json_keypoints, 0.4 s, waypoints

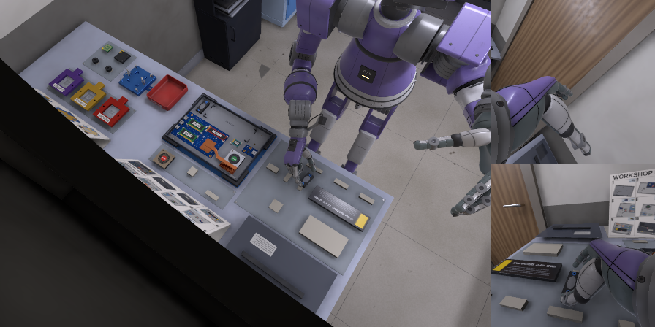R 362 0 33, 14 62 -77, 99 -9 11, 41, tips 15 8 124, 15 85 125, 6 43 74, -10 40 66. L 486 247 576, 79 -56 -24, -56 -82 5, 96, tips 15 12 123, 21 -106 124, 4 -106 125, -13 -107 122. Base. Camera 848 133 1089, -35 -28 -90, -58 81 -3
{"right": {"points": [345.8, -73.8, 125.7, 332.4, 3.1, 29.7, 392.4, -2.1, 36.2], "thumb": [15.3, 8.3, 124.3], "index": [15.1, 84.5, 125.5], "middle": [6.4, 43.3, 74.2], "ring": [-9.9, 40.0, 66.1]}, "left": {"points": [391.1, 313.6, 605.4, 453.7, 199.0, 578.8, 519.1, 294.6, 573.5], "thumb": [15.1, 12.0, 123.1], "index": [21.1, -105.7, 124.2], "middle": [4.0, -106.2, 125.3], "ring": [-12.6, -106.9, 121.5]}, "base": [0.0, 0.0, 0.000]}

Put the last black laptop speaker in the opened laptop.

{"right": {"points": [348.2, -73.1, 106.6, 334.5, 3.9, 10.6, 395.1, -1.4, 17.2], "thumb": [15.4, 8.3, 124.3], "index": [15.2, 84.1, 125.7], "middle": [6.4, 43.4, 73.6], "ring": [-9.9, 40.0, 66.2]}, "left": {"points": [391.0, 313.5, 605.6, 453.7, 198.9, 579.0, 519.0, 294.6, 573.7]}, "base": [0.0, -0.1, 0.000]}
